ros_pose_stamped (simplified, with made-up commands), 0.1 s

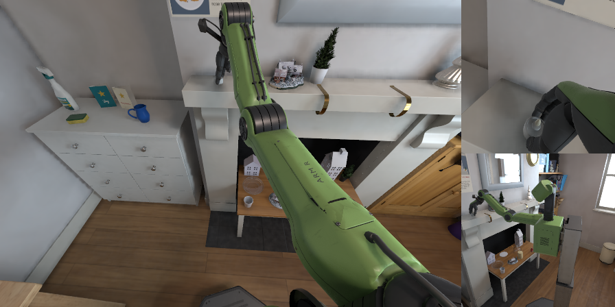R 764 -135 781, 9 26 -96, 94 -33 0, 30, tips 15 24 124, 24 69 126, 6 69 125, -10 43 56. Base. Head -14 45. Camera 129 -20 1015, 69 -17 -70, -25 -97 0
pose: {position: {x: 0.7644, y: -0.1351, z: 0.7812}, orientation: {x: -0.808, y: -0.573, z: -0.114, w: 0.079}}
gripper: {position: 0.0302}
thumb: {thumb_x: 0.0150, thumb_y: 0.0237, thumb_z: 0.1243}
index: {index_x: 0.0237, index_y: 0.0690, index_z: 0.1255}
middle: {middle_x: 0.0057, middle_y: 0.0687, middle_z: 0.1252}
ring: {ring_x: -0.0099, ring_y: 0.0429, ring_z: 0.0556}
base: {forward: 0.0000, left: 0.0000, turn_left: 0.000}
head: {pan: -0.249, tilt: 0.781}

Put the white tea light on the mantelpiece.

pose: {position: {x: 0.7645, y: -0.1353, z: 0.7710}, orientation: {x: -0.808, y: -0.573, z: -0.114, w: 0.079}}
gripper: {position: 0.0153}
thumb: {thumb_x: 0.0169, thumb_y: 0.0386, thumb_z: 0.1205}
index: {index_x: 0.0225, index_y: 0.0599, index_z: 0.1235}
middle: {middle_x: 0.0057, middle_y: 0.0638, middle_z: 0.1242}
ring: {ring_x: -0.0099, ring_y: 0.0430, ring_z: 0.0555}
head: {pan: -0.248, tilt: 0.779}
